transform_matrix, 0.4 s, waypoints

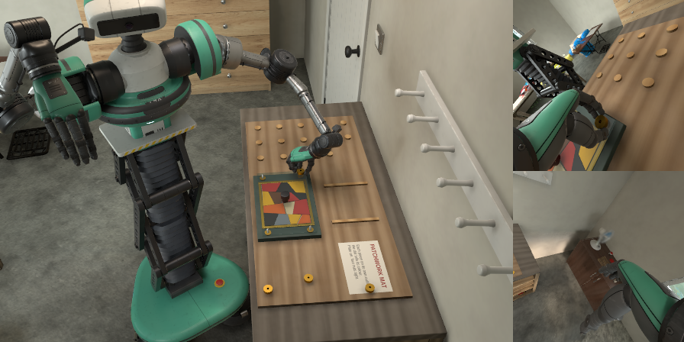R 508 -306 691, 0 0 -100, 100 0 0, 96, tips 15 -12 123, 21 106 124, 4 106 125, -13 107 122, -28 104 102. L 267 436 61, -5 -1 -100, 89 45 -5, 25, tips 15 -27 125, 24 -66 125, 6 -67 125, -10 -40 59, -22 -39 53. Base. Camera 1401 -438 1319, -64 39 -66, 54 84 -4
right matrix: 0.001 1.000 -0.002 0.508 1.000 -0.001 -0.002 -0.306 -0.002 -0.002 -1.000 0.691; gripper: 0.096; thumb: 0.015 -0.012 0.123; index: 0.021 0.106 0.124; middle: 0.004 0.106 0.125; ring: -0.013 0.107 0.122; little: -0.028 0.104 0.102
left matrix: -0.452 0.891 -0.045 0.267 0.892 0.452 -0.015 0.436 0.007 -0.047 -0.999 0.061; gripper: 0.025; thumb: 0.015 -0.027 0.125; index: 0.024 -0.066 0.125; middle: 0.006 -0.067 0.125; ring: -0.010 -0.040 0.059; little: -0.022 -0.039 0.053
base: 0.000 0.000 0.000

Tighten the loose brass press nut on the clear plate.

right matrix: 0.001 1.000 -0.001 0.508 1.000 -0.001 -0.002 -0.305 -0.002 -0.001 -1.000 0.691
left matrix: -0.973 0.232 -0.015 0.267 0.233 0.972 -0.037 0.436 0.006 -0.039 -0.999 0.062; gripper: 0.027; thumb: 0.015 -0.026 0.125; index: 0.024 -0.067 0.125; ring: -0.010 -0.040 0.061; little: -0.021 -0.039 0.055
